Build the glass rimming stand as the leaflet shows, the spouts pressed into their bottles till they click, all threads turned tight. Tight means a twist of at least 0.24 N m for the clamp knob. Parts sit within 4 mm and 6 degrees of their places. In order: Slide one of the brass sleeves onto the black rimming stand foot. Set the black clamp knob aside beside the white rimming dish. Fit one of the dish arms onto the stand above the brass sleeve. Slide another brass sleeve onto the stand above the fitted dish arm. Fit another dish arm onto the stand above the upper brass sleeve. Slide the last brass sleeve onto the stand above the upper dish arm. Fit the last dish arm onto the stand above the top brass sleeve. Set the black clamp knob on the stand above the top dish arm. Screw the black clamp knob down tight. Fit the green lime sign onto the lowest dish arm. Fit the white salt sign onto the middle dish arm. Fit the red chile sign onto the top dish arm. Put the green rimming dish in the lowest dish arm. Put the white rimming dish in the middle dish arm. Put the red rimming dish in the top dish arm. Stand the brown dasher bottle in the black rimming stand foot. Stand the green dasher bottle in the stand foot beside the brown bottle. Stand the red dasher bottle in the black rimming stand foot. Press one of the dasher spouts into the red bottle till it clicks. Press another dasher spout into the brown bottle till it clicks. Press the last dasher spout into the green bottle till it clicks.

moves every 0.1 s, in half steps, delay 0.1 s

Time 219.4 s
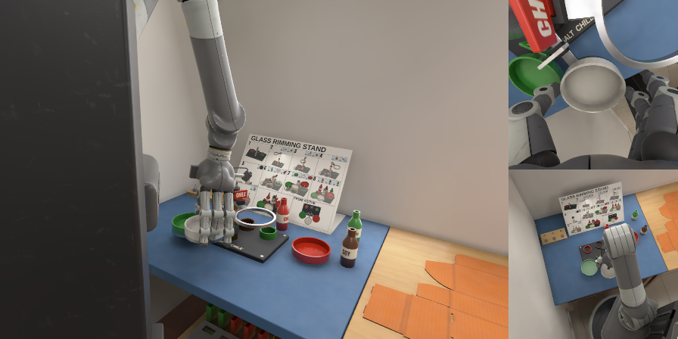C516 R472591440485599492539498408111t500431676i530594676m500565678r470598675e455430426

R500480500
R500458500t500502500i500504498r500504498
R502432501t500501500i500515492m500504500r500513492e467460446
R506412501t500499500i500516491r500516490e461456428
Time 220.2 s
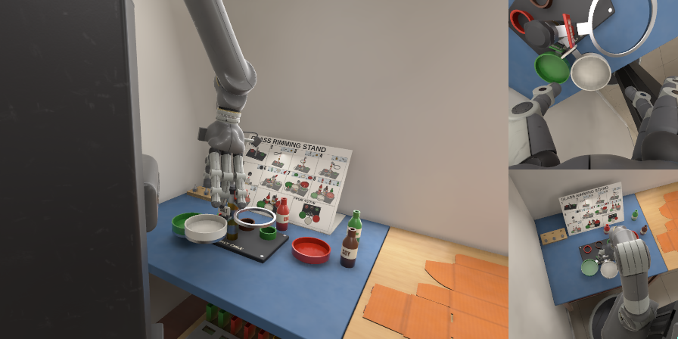C516 R481564442485599493536499407119t500428676i530620661m500570679r470622660e446418407

R598488516499506502500i500503497
R599498517500506500500i500504496r500502498
R600500515500506500500
R600500515500506500500
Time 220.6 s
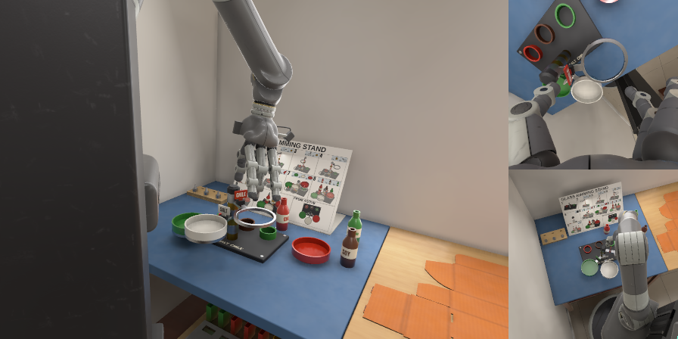C516 R503563446483598493532499405119t500428676i530624658m500570679r470624657e456424415

R598500516501508498500
R598502516501508498500
R598502516503506499500
R598504516503506499500
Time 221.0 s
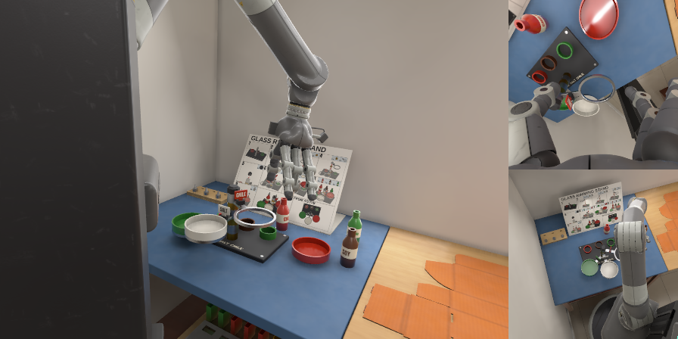C516 R525563450483598494527499404119t500428676i530624657m500570679r470625656e467432423

R594516514501506498500e562546521
R585534513501506498500
R566560511
R543582507501504498500
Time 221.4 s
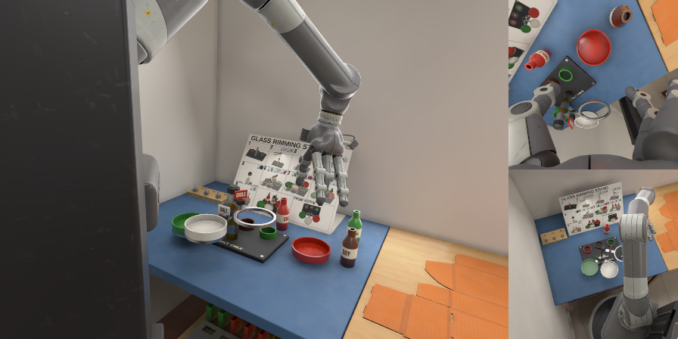C516 R544571453482598495523499403119t500428676i530625657m500570679r470625656e481445429

R521594503
R506598501
R498594499
R497584501
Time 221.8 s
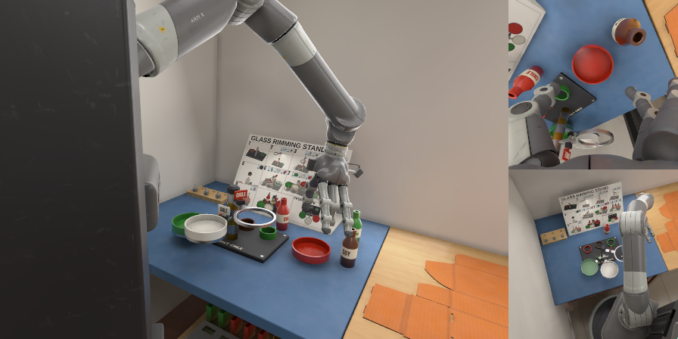C516 R547592453482598495522499402119t500428676i530625657m500570679r470625656e489458434

R497564501
R498540499
R498518499
hold
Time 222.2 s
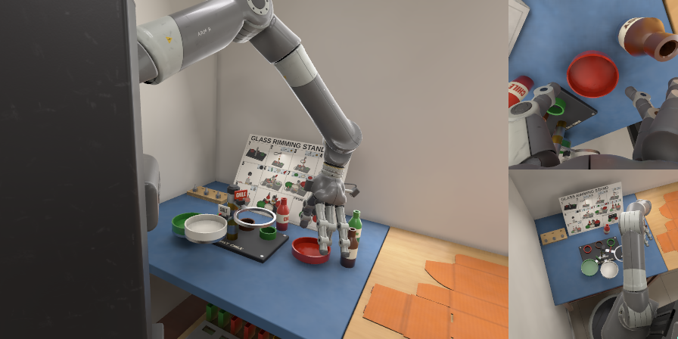C516 R547602453483598495522499402119t500428676i530625657m500570679r470625656e492464436

hold
R498500499
hold
hold
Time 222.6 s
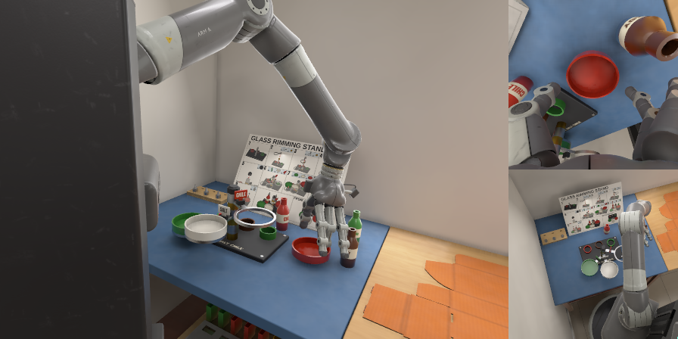C516 R547602453483598496522499402119t500428676i530625657m500570679r470625656e492464436

hold
R499512502
R499526502502500501500
R500536500
R501538498
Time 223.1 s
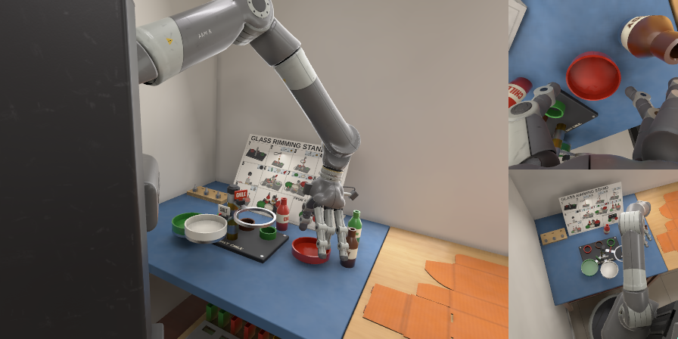C516 R546606453482598496522500402119t500428676i530625657m500570679r470625656e494467437

R500530500501500498500
R500522500t500504500m500497500
R498512499t500505500m500496500
Re506500494
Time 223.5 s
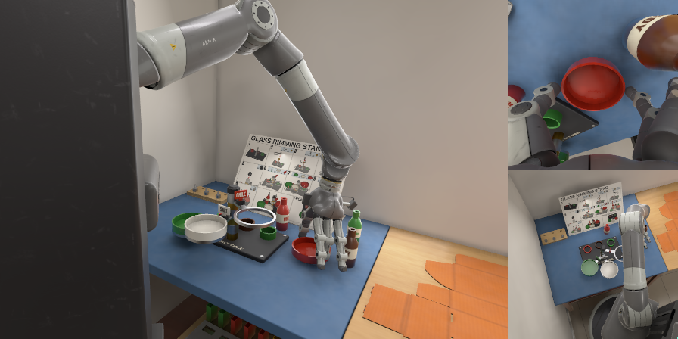C516 R547612453483598496522500402117t500429676i530625657m500569678r470625656e495470437

Rt500503500m500496500
Rt500502500m500496500
R500500500t500497500m500496500
Rt500499500m500500499
Rt500505501i500498502m500492501r500498502
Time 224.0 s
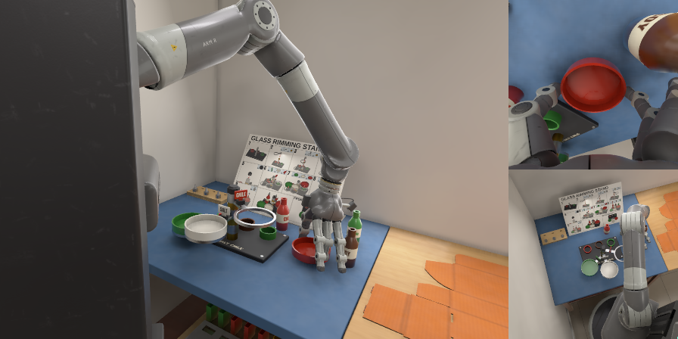C516 R546612453483598496522500402111t500431676i530625657m500565678r470625656e495470436

Rt500511501i500493506m500483501r500495504
R500496500t500515501i500493506m500477500r500493506
R500476500i500492506r500492506
R500452500t500516500i500492506m500478499r500492506
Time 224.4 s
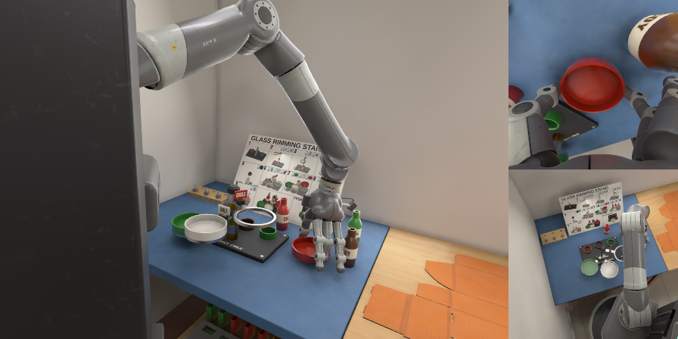C516 R546610453483598496522500402106t500432676i530617663m500562679r470618662e495469436

R500422500i500492506r500492506
R498402499t500516500i500492505r500492505
R500392500i500492505m500477499r500492505
R492394498i500492505r500492505
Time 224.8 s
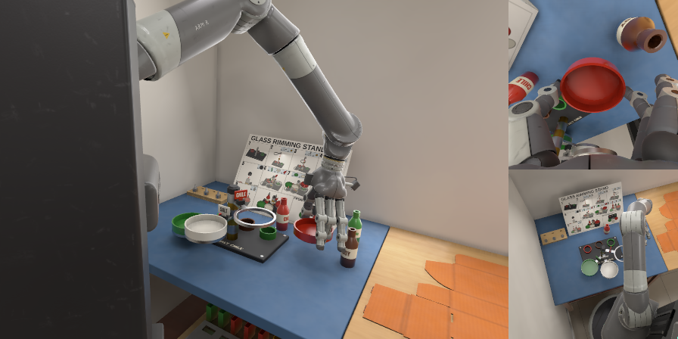C516 R546591453484599497522501402106t500433676i530607670m500562678r470608669e488455433

R475400492499502502500i500492505r500492504
R451414485499506502500i500492504r500492504
R425440477499508502500r500493504
R407468473499510502500e442438468
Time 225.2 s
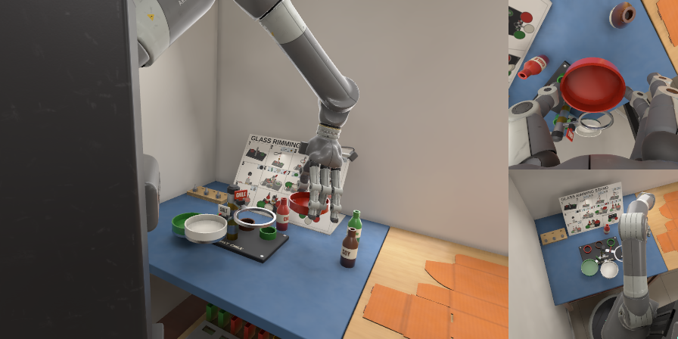C516 R536572450483599498518501402106t500433676i530598675m500562678r470599674e476440427

R399486470499512502500i500496501r500495503
R397494469499512502500
R402498470499510502500
R411500473499510502500
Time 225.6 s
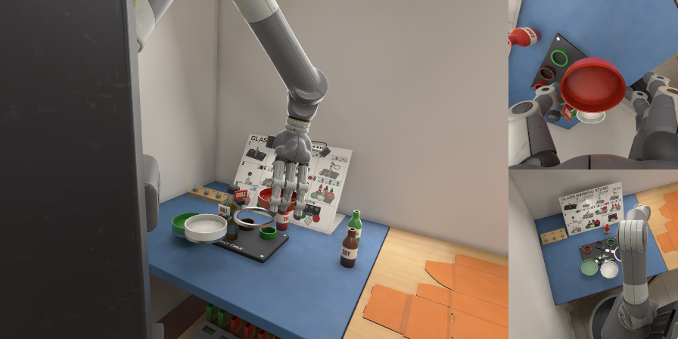C516 R514571443483599500509501400106t500433676i530594676m500562678r470595676e464429420

R437508481499508502500
R465512489
R486510496
R498502499499500502500
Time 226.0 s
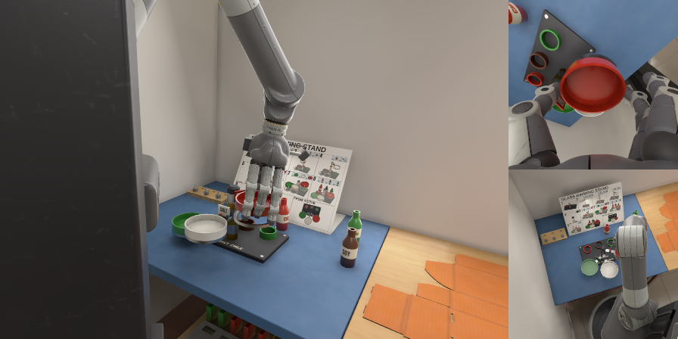C516 R504573440483599500505501400106t500433676i530594676m500562678r470594676e460426418

hold
hold
R500500500
hold
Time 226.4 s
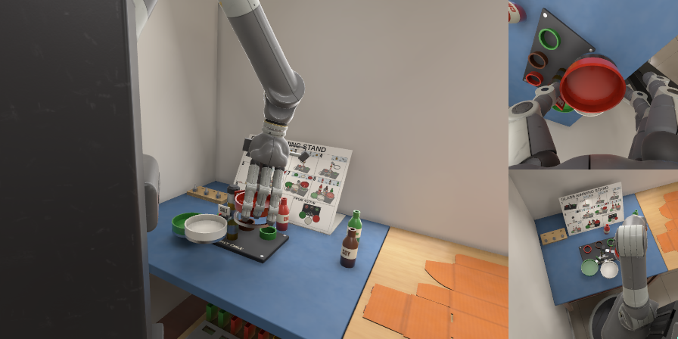C516 R504573440482598500505501400106t500433676i530594676m500562678r470594676e460426418

hold
R498512499498500499500
R496524500496502500500
R497524501
R500518500498500499500
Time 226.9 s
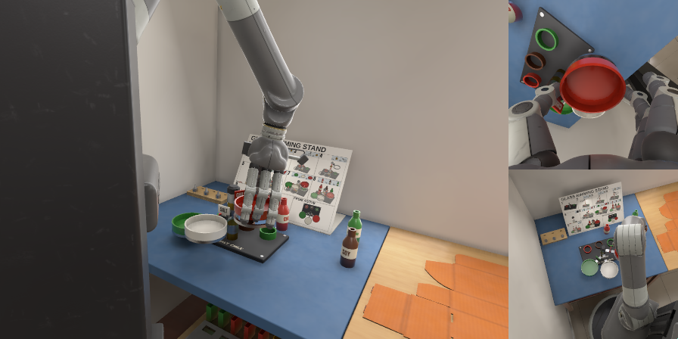C516 R504576440482598498504499400106t500433676i530594676m500562678r470594676e461429421

R498512499
R498508499
R498504499
hold
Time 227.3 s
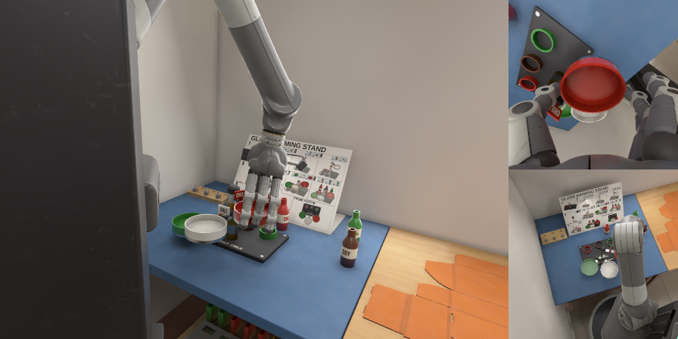C516 R504579440483598498504498400106t500433676i530594676m500562678r470594676e462430423

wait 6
Rt500508501m500488500
Rt500501500m500500501
Rt500499500m500501500
Rt500499500m500502500
hold
Rt500499500i500502499m500501500r500502499
R500496500t500499501i500504498m500502500r500504498
R504478500500498500500t500499501
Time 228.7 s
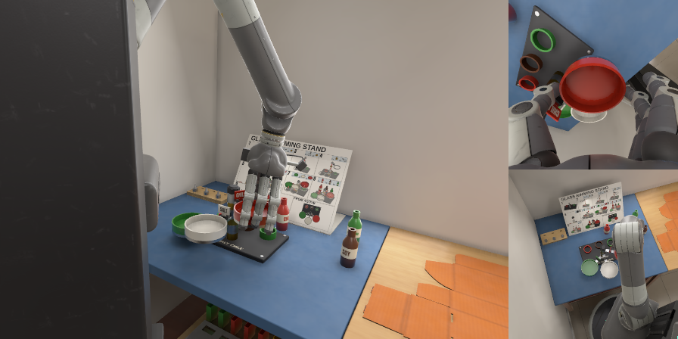C516 R504579440483598497504498400111t500431676i530595676m500565678r470595676e462430422

R513462501500494500500m500501500
R543466502502480497500t500499500i500507497m500504500r500507496
R574482504501466494500i500517491r500515491
R594500507501458494500i500516491r500520488e544522508
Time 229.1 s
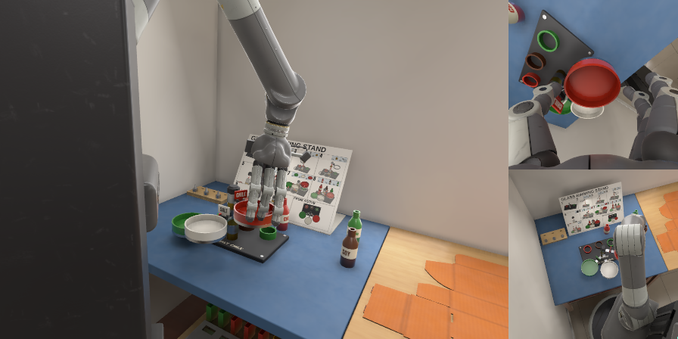C516 R511572440485599497515499401115t500430676i530601673m500568679r470601673e463429420

R601510506501456494500t500494500i500520486m500497500r500521485e556530508
R602512504504454493500t500502500m500490500r500513490
R602512504504454493500t500504499m500489499
R602514504505456491500t500509499m500489499
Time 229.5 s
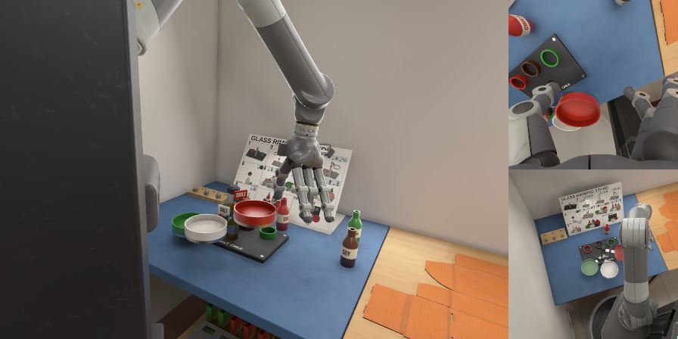C516 R533574441491599494549499413113t500428677i530623659m500563679r470621660e475436422

R602514504507456492500t500510500m500489500
R602512504507454492500t500509500m500487500
R600512503509454493500t500508500m500488500
R591514503508460495500t500508500m500488500
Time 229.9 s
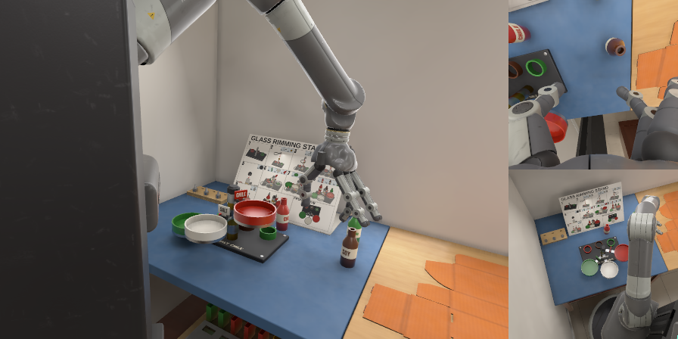C516 R556577443497600496576500435088t500438676i530624657m500549678r470623659e489445420

R578516502506466497500t500509500m500488500
R549522503505478496500t500509500m500488500
R521526503502492497500t500509500m500488500
R503518502501498498500t500511500m500489500
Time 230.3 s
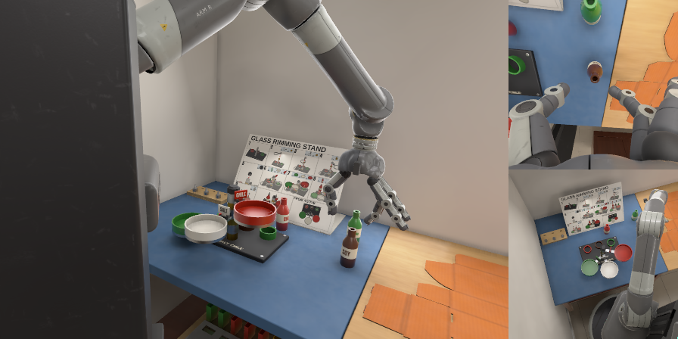C516 R570582443499600499589500453065t500447676i530624657m500535678r470623659e497452419

Rt500512500m500495500
Rt500512500m500496500
Rt500512500
Rt500512500m500498500
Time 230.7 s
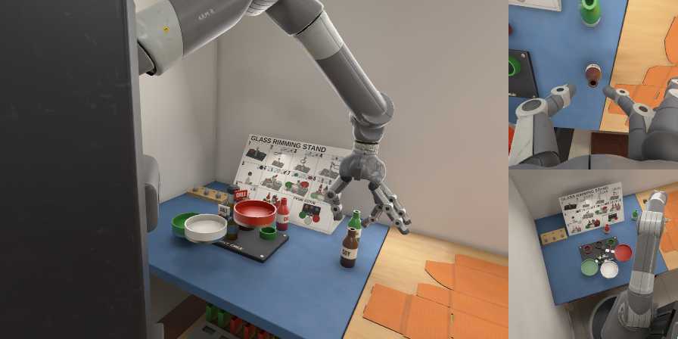C516 R571583443500600499589500454044t500460676i530624657m500527678r470623659e498452419

Rt500503499m500495499
Rt500510497i500496503m500482494r500499500
Rt500503500i500500499m500499500r500502498
Rt500512497i500497502m500489496r500501499
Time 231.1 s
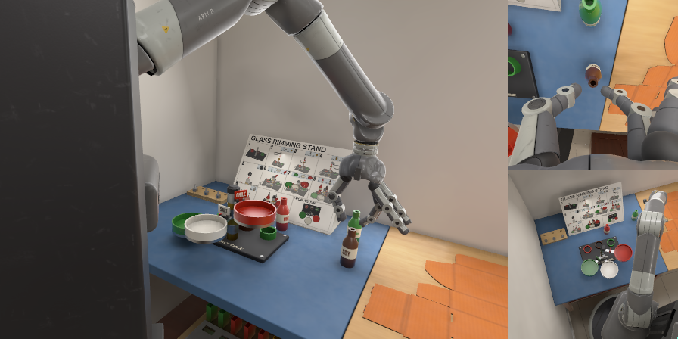C516 R571583444500600499589500454024t500469675i530622659m500517675r470620661e498452419

Rt500502501i500503498m500510503
R500502500r500505496
R500518500
R502536501501500498500m500504501
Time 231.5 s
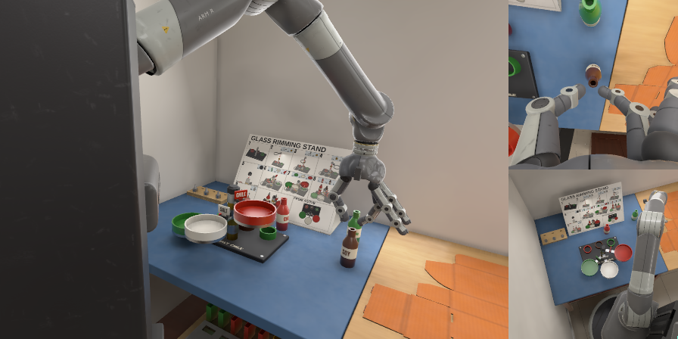C516 R571584444500600499589500454027t500473675i530625657m500523677r470622659e498453419

R502540501
R499534502t500503500m500496500
R499520502t500504500
R500508500t500504500m500495500
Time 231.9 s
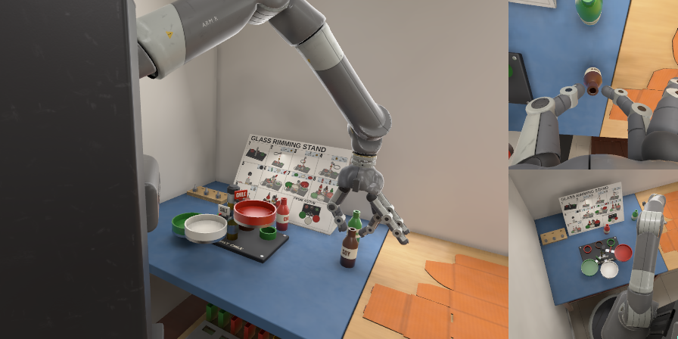C516 R571592444500600500589500454027t500474676i530625657m500524678r470625657e501457420

Rt500504500m500495500
Rt500504500m500496500
Rt500504500m500495500
Rt500499500m500499500
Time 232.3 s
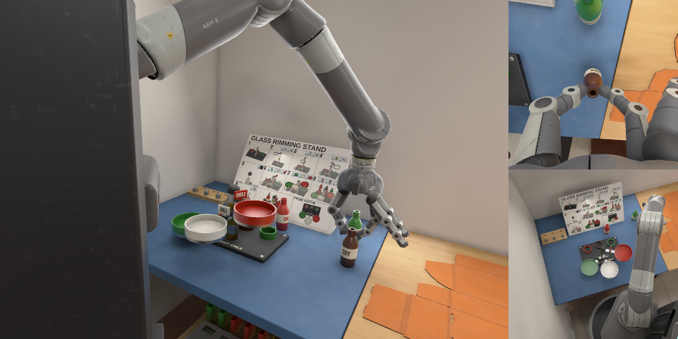C516 R571592444500600500589500454018t500478676i530625657m500519678r470625657e501457420

R500496500t500504498i500499501m500493497r500498502
R499480502t500509497i500495504m500486494r500494505
R494460503t500514495i500491507m500480492r500493506
R476442514i500492506m500482492r500493506e473458491
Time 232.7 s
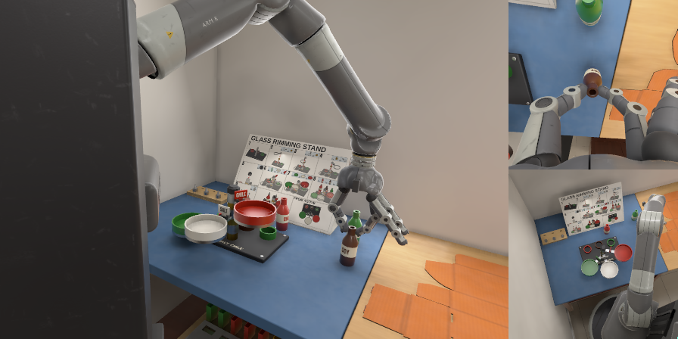C516 R570588444500600500589500454014t500479675i530619661m500517677r470620661e499455420

R457436526i500492506m500481492r500492506e461450495
R438456538i500492505r500492506e453456509
R421480546i500492505r500492506e451468520
R417494551i500492505r500492505
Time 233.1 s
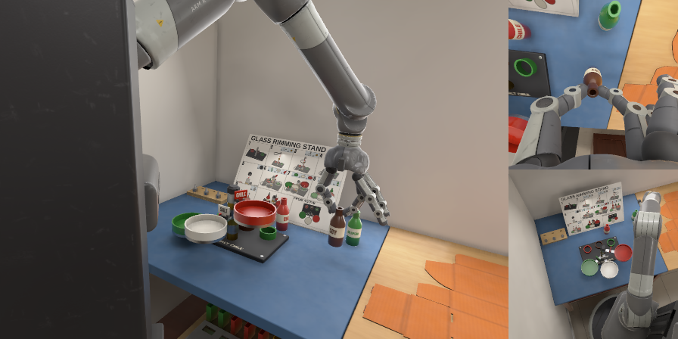C516 R557579452501600500589499454014t500479675i530609668m500516677r470611668e489445421

R417496551i500492505r500494504
R418498549i500492505r500497502
R416498548i500491504r500497502
R418498549i500493503r500498501
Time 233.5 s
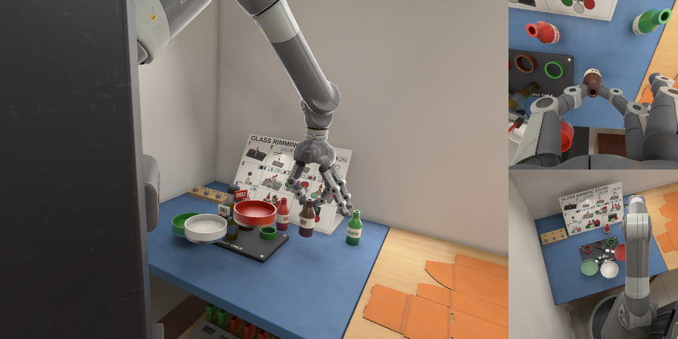C516 R538578463501600500589499454014t500479675i530600674m500516677r470606672e478440426

R417498551i500495502r500499500
R418498549
R418498549r500498501
R416498548i500499501r500496502
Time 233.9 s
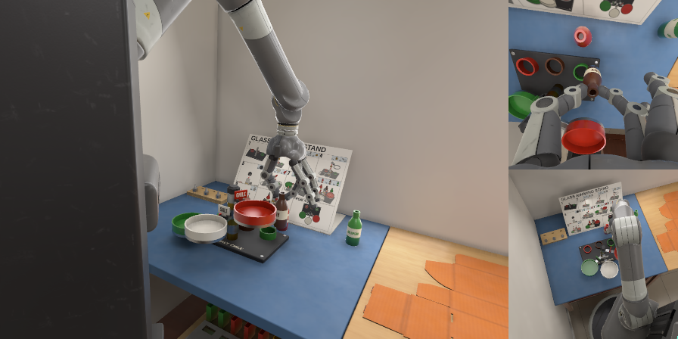C516 R520578473501600500589499454014t500479675i530595676m500516677r470604672e467437430

R418496549
R421498546
R431500543r500497501
R453506528
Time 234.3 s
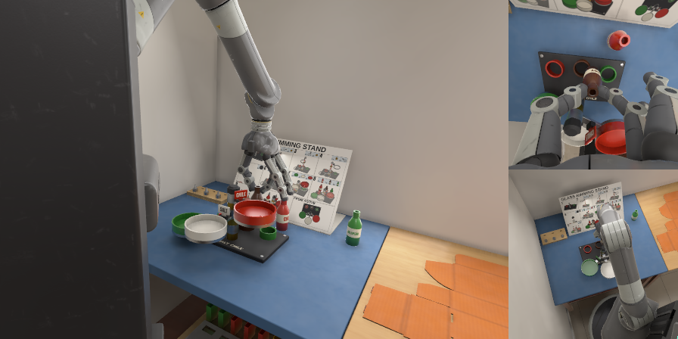C516 R502578484501600500589499454014t500479675i530595676m500516677r470600674e457436434

R475512515r500496501
R490508506r500496501
hold
hold
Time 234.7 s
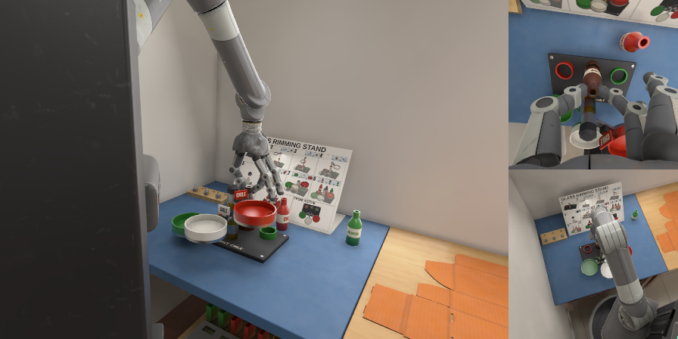C516 R499580486501600500589499454014t500479675i530595676m500516677r470594676e455437435

hold
hold
hold
hold
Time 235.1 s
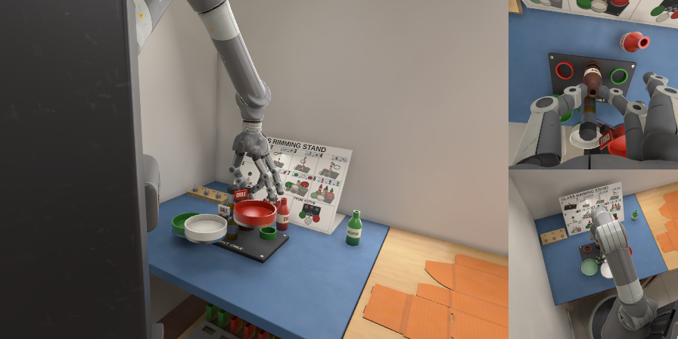C516 R499580486500600500589500454014t500479675i530595676m500516677r470594676e456437435

R500510500501498498500
R500522500
R498528499501500498500
R500528500
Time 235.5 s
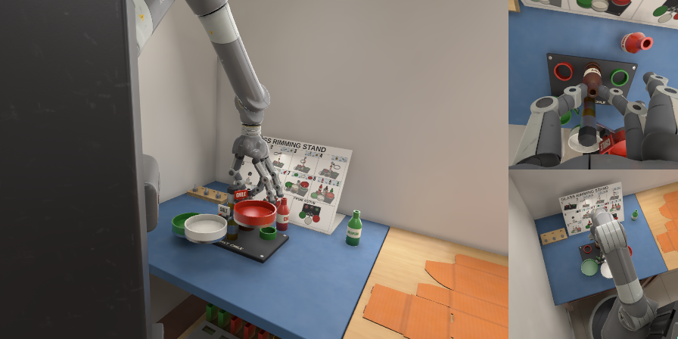C516 R499584486501600500589499454014t500479675i530595676m500516677r470594676e456439437

R498526499
R501522498
R501512498
R500502500
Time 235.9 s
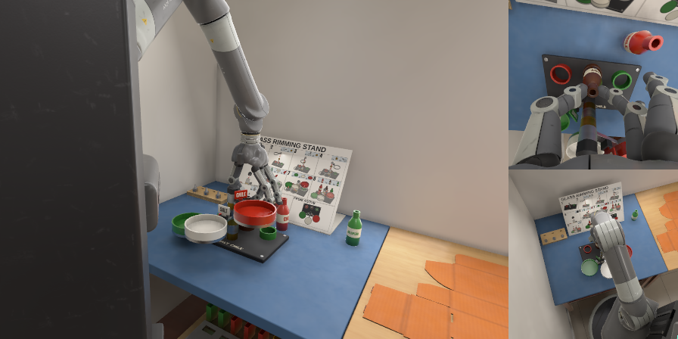C516 R499589486502600501589499454014t500479675i530595676m500516677r470594676e457442439

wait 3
Rt500506498m500491497
R500500500t500501500m500499500
Rt500498500m500501500
Rt500497500m500502500
Rt500496500m500503500
Rt500495500i500509496m500506500r500509496
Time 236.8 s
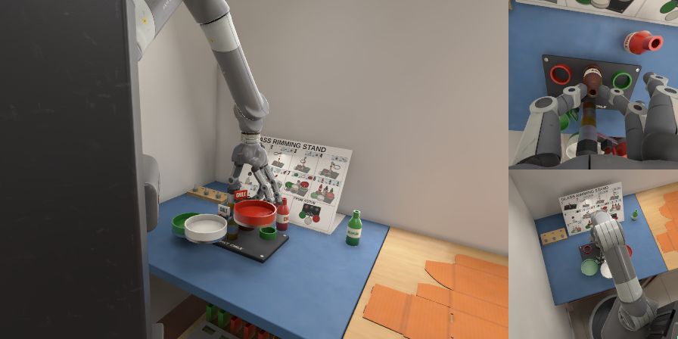C516 R499589486502600501589499454019t500477676i530595676m500519678r470594676e457442439

Ri500517491m500506500r500519490
Ri500521487r500518490
R500494500i500518487r500516490
R500476500i500512491r500513491
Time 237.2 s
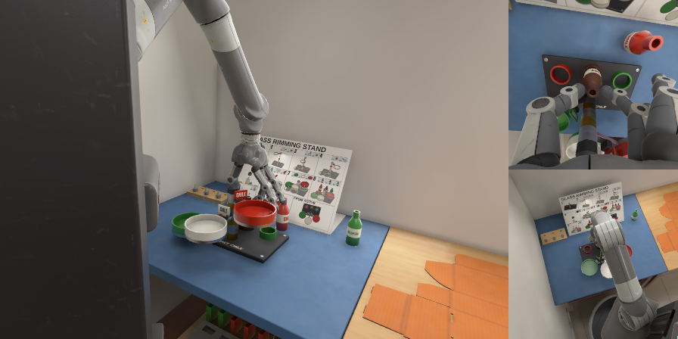C516 R499589486502600501589499454029t500473676i530613667m500525678r470612667e457441439

R510460499500498500500i500508493r500510492e501480479
R539458493500496500500i500505496r500506495e516484477
R569466490499492502500r500503497e533496480
R586484488499490502500e548510489
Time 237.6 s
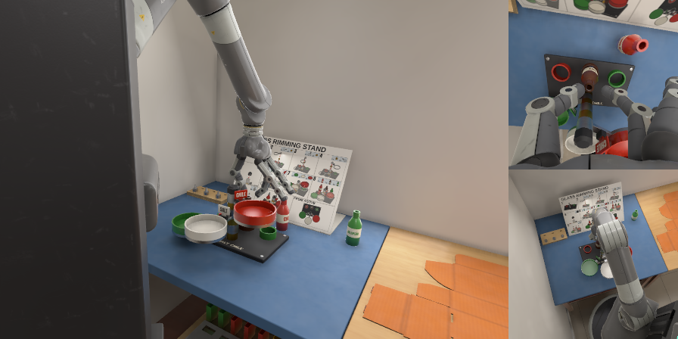C516 R505580485502600501590499456030t500473676i530624658m500525678r470623658e460438434

R594498486499488502500r500501499
R596502487500488500500
R597502485500490500500
R597500485500490500500
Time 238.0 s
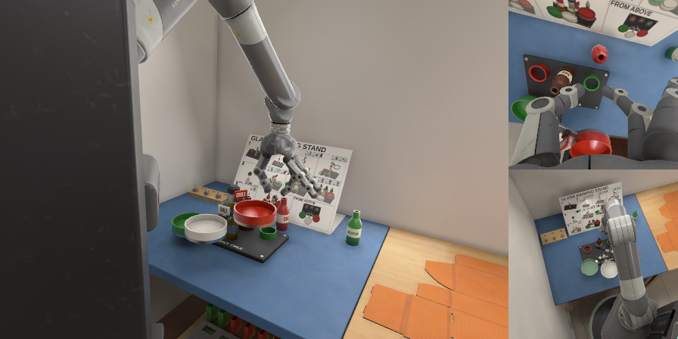C516 R526580482501600500594499465030t500473676i530624657m500525678r470625657e473444434

R597500485500488500500
R594502486500488500500
R596502487500490500500
R596502487501490498500
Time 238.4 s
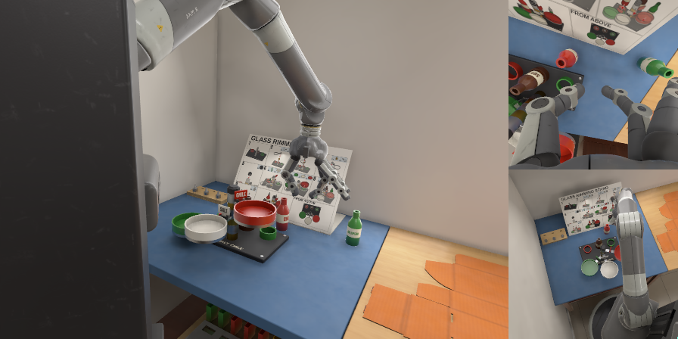C516 R547580479500600500596500473030t500473676i530624657m500525678r470625657e485452432

R597502485501488498500
R595500484500488500500
R594500486500490500500
R589502487501490498500
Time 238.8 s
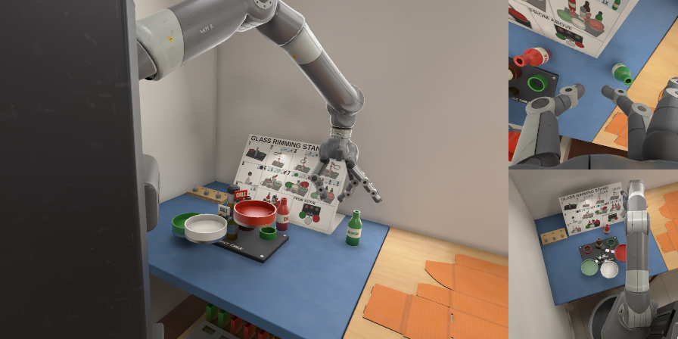C516 R569580476499600500598500482030t500473676i530624657m500525678r470625657e498464430

R574506488501490498500
R546514493
R523518497
hold
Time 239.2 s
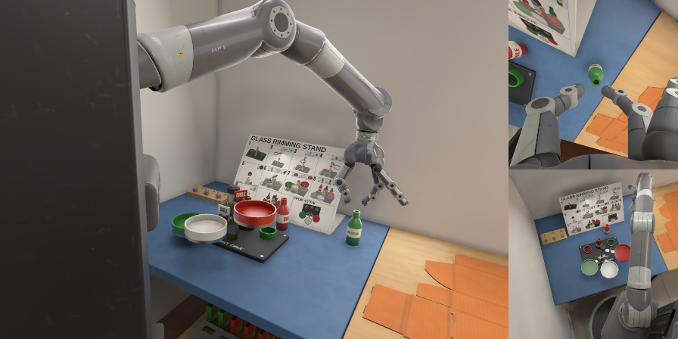C516 R583582474499600500599501487030t500473676i530624657m500525678r470625657e505475429

R500502500
hold
hold
hold
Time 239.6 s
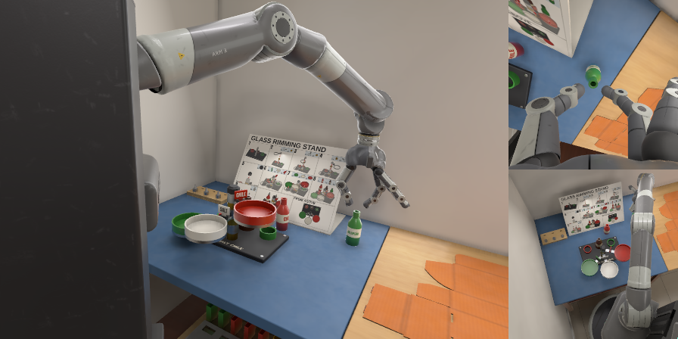C516 R583583474500600500599500487030t500473676i530624657m500525678r470625657e505474429

hold
hold
R501520498500498500500
R501538498
R501542498
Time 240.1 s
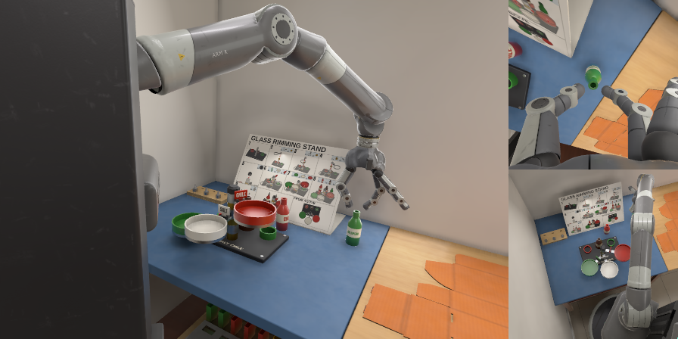C516 R583587474500600500599500488030t500473676i530624657m500525678r470625657e506477429

R500534500t500504500m500497500
R498520499m500496500
R500508500t500504500
Rt500504500m500496500
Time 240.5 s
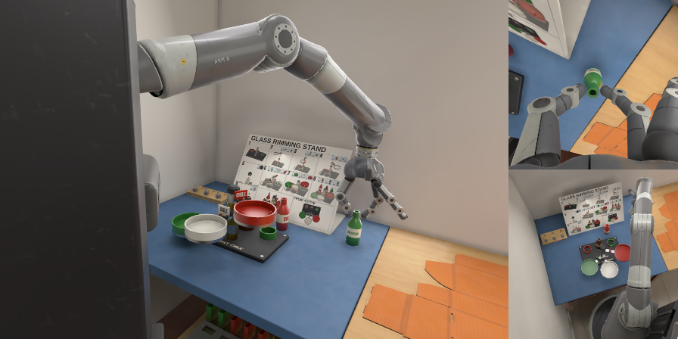C516 R583592474500600500599500488023t500476676i530624657m500522678r470625657e506480430

Rt500504500m500496500
Rt500504500m500496500
Rt500504500m500496500
R497496501t500501499m500498499
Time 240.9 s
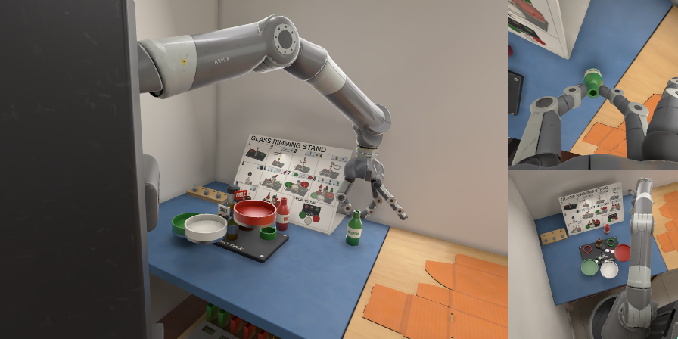C516 R583592474500600500599500488017t500479676i530624657m500519678r470625657e506480430

R496480500t500506498i500498502m500490496r500495504
R487462499t500511496i500494505m500482493r500493506
R456458500t500513495i500491508m500481492r500493506e475438495
R424464499t500513495i500492507m500481492r500492506
